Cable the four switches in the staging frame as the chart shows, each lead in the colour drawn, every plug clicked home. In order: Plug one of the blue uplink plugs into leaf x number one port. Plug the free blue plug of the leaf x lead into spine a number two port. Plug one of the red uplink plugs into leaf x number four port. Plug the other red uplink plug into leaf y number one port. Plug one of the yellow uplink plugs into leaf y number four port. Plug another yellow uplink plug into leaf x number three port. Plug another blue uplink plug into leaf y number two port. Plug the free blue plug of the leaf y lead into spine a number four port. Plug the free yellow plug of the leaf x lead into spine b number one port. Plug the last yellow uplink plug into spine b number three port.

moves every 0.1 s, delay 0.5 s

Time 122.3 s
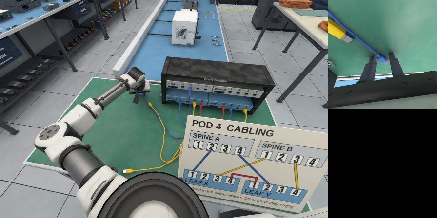C550 R469648402494590543401500486031e426595299 E490550

hold
R501484499500502501500
R504466497500505501500
R512450490501509500500e492475495
R517449480501511500500e490474491
R520456467501509500500e488479485
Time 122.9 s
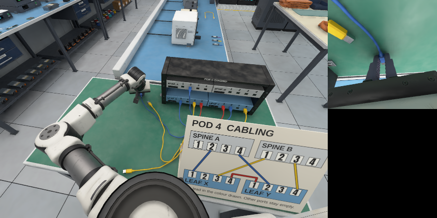C550 R469647402494590543401500486013e426595299 E490550

R520466456500505499500e486486479
R522473450e488488480
R525475451499502500500e490488483
R534477456499503500500e497487495
R543480462499503500500e503487507
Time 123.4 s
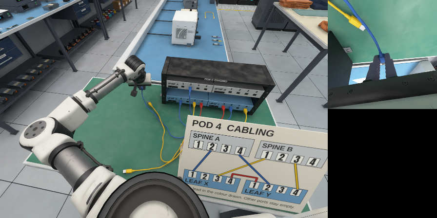C550 R473631398498589545400500497013e423587297 E490550

R551482469499503499500e510488520
R555484476500503500500e517486529
R558485481500504500500e522485535
R559488484500505500500e529485539
R560488487499505499500e533485540
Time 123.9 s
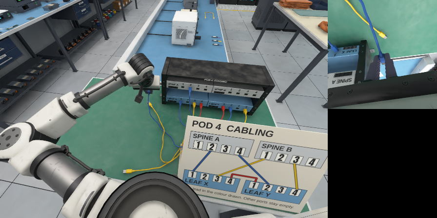C550 R487616374501589545400500503013e418580289 E490550

R561489489500504499500e538486541
R561489490500504500500e541485540
R560491490500505500500e544487537
R555498496500504500500e542491532
R547507503500503499500e539498526
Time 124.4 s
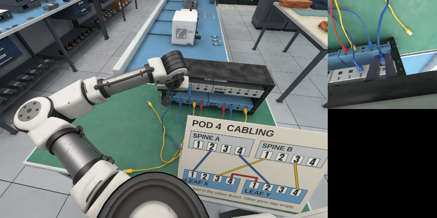C550 R511609363503589545400499509013e427573303 E490550

R531519514e525507517
R515526519e513512509
R504520515500501500500e504511504
R500509506
hold
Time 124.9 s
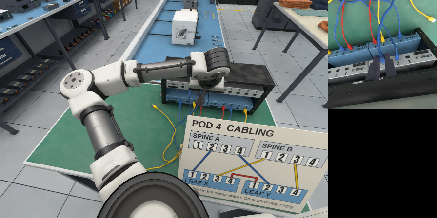C550 R543605359507589544401499517013e448566322 E490550

hold
hold
R501500505
R502500509
R503500511
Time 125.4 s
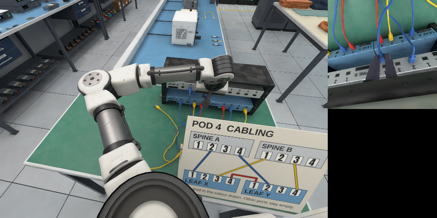C550 R550613364508590544402500518013e455570327 E490550

R502500509
R502500508
R501500507
hold
hold
hold
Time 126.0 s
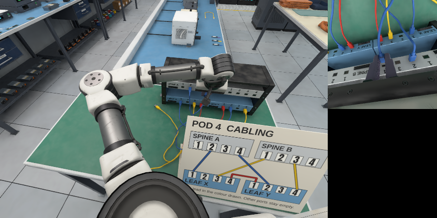C550 R550614367508590544402500518013e456570328 E490550

R500500506
R500500510
R500500512501499500500
R500500512
hold
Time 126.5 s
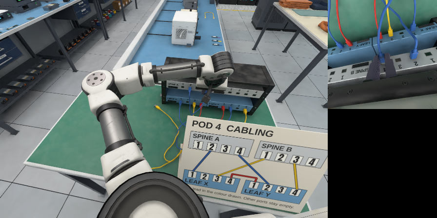C550 R551614369508590543402500519013e457571328 E490550

hold
R499500503
R498500499
hold
R498500499
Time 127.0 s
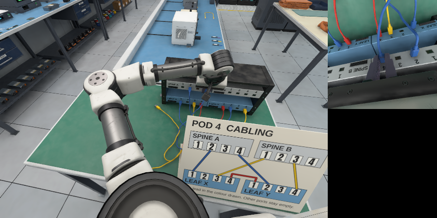C550 R551614372508590543402500518013e458571329 E490550

R498500499
hold
hold
hold
R498500500500500501511
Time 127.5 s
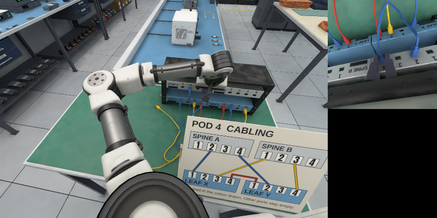C550 R551614371509589544402500518013e457571328 E490550

hold
hold
hold
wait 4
R499486492e498490498
R496471483500499500500e494481495
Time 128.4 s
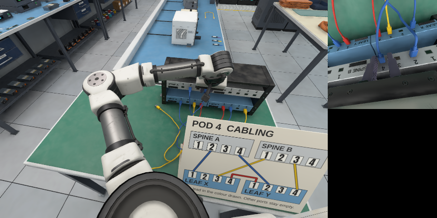C550 R551614372508589544402500518024e457571328 E490550

R487461477500497500500e489477491
R477464480499495500505e484482488
R462480491499490500500e474491483
R450498503499486500507e468500479
R443512509499484500500e465508476
R444519510499484500508e467512476
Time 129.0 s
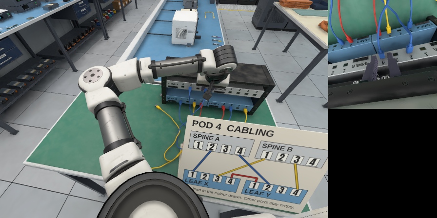C550 R550606367508589544402500518024e457567327 E490550

R447526509499484500500e470517477
R450530509499485500500e474518478
R453535508499486500500e476518478
R455537508499487500500e479518479
R458539508500488500500e481519480
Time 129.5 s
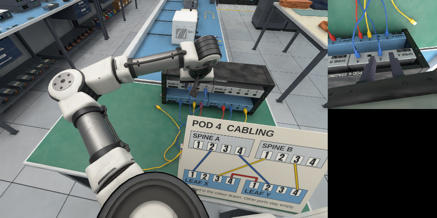C550 R531601366500590544400500500031e444564319 E490550

R462540508500489500500
R472543508500493500500
R483541508500496500500
R493527505
R498511502
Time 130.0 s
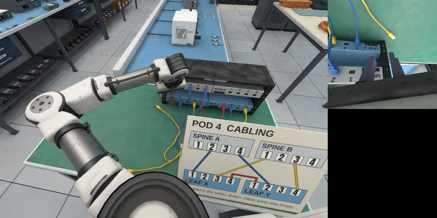C550 R504618370489591541404500473032e431573307 E490550

R500501500500500501500
hold
hold
R501512503500497500500e503503504
R502524506500495500500e506510507
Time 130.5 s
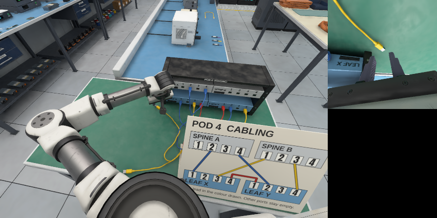C550 R494635374485591540407501464032e426584301 E490550

R502529506500495500500e507514507
R502524504e505512504
R501518501500499500500e502509501
R500512500e501506500
R500506500e499502499
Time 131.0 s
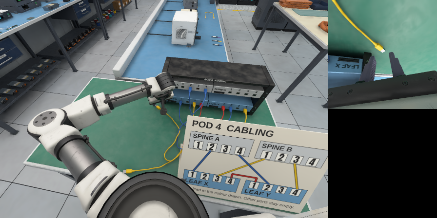C550 R494638375484590539407500462032e427584303 E490550

hold
hold
R500501500500500500468
hold
hold
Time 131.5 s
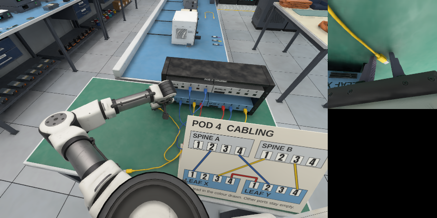C550 R495648376482590539409500459032e429589304 E490550

hold
hold
hold
hold
hold
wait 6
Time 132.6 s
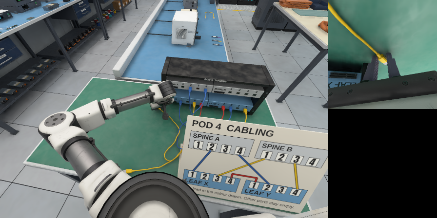C550 R495648376483590539409500459021e429589304 E490550

R499485495
R499468490
R502452485501501500500e495476496
R509449483501503500500e497473498
R522452484500505500500e505474508
R535458487500507500500e513478517
R544462489500509501500
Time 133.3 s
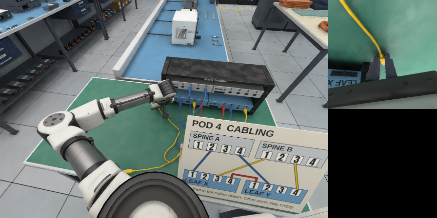C550 R494644375482590539409500459013e428588304 E490550

R546462490500510500500
R546464490500510500500
R547466490500510500500e529479525
R550470489500510500500e532478525
R553473488500511500500e535481525
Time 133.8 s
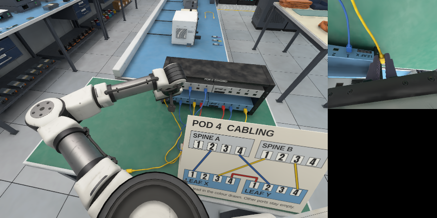C550 R504621367485590541406500466013e429577305 E490550

R555480487500512500500e539487525
R556485487500512500500e542489524
R557493487500512499500e542494522
R558499487500512499500e544495520
R558505487500513500500e544497518
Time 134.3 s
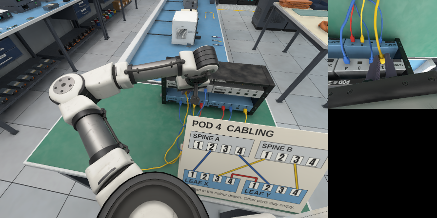C550 R528605362492590543401500483013e443566318 E490550

R557509488500512500500e545500516
R550516494500511500500e540506513
R541522502500508499500e532511510
R525528513500505499500e518515507
R513529518
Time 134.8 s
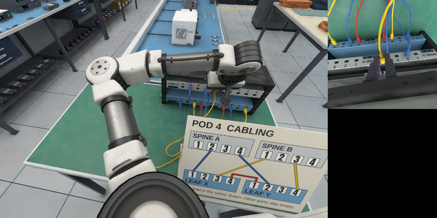C550 R556600355502590544400500504013e463561330 E490550

R503520515
R500508506500500500500
hold
hold
hold
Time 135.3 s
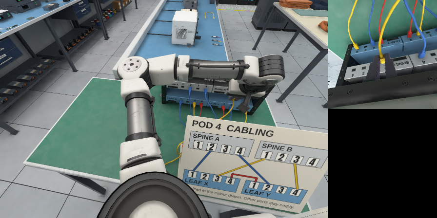C550 R576608354507590543402500518013e481565336 E490550

R501500505
R502499510
R503499511
R503500510
R502500509
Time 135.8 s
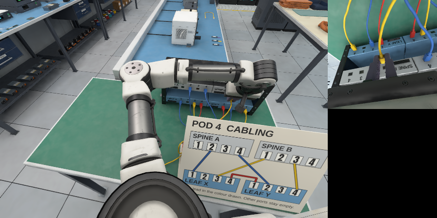C550 R577614358508590543402500518013e482568336 E490550

R501500508
hold
hold
hold
hold
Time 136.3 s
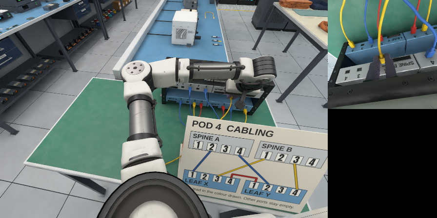C550 R578613362508590543402500518013e483568337 E490550

R500500506
R500500510
R500500512
R500500512
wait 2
R499500503
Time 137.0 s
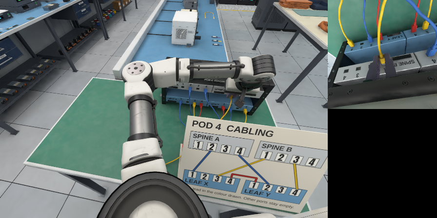C550 R578613364508590542402500518013e483569337 E490550

R498500500e498496499
R498500499e497496499
R498500499
hold
hold
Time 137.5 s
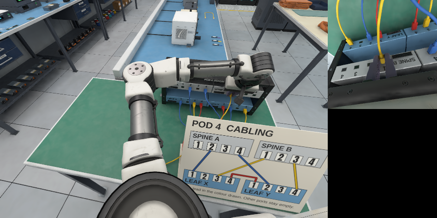C550 R579613366508591541402500519013e484569337 E490550

hold
R498500500500500500511
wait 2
R498500500500499501500
R499500500
hold
